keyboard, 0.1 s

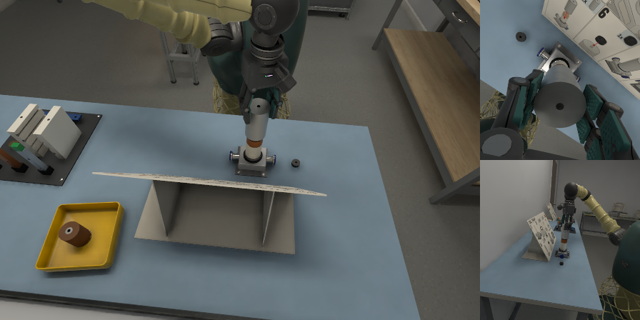R 56 414 426, -1 100 0, -96 -1 -29, 54. Base. Camera 1504, 2 83 56, 100 -3 0

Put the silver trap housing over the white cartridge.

> f3 x8
